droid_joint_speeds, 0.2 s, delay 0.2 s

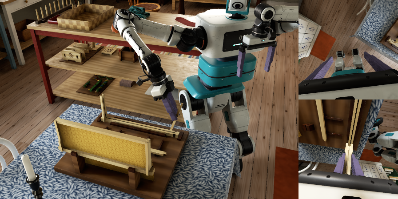R joints 46 119 -57 127 120 -55 133, 309 -402 143, 25 31 -92, -78 63 0, 24. L joints 115 7 -80 102 -63 97 -82, 303 -35 284, 0 0 -100, 0 -100 0, 128. Torso joints 299. Base. Camera 1254 -806 909, -80 24 -55, 31 95 -3

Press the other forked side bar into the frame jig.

[-0.01, -0.02, -0.02, 0.00, -0.02, 0.03, 0.00, 0.99, 0.00, 0.00, 0.00, 0.00, 0.00, 0.00, 0.00, 0.00, 0.000, 0.000, 0.000, 0.00]
